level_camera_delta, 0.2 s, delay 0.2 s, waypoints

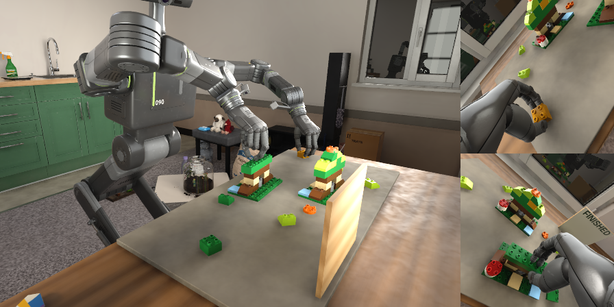R 67 266 809, 1 100 0, 81 -1 -59, 16, tips 15 31 124, 24 62 125, 6 62 125, -10 40 66, -22 39 59. L 280 344 1080, 0 100 0, -50 0 87, 26, tips 15 -27 124, 24 -67 125, 6 -67 125, -10 -42 56, -22 -42 51. Base. Camera 1117, 0 31 95, 100 -1 0

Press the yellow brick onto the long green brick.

R497516500502500502501t500500500i500501500m500501501r500500500l501499500 L500501500500500500485t504469487i497516495m500516494r501500500l500500500 B500500500
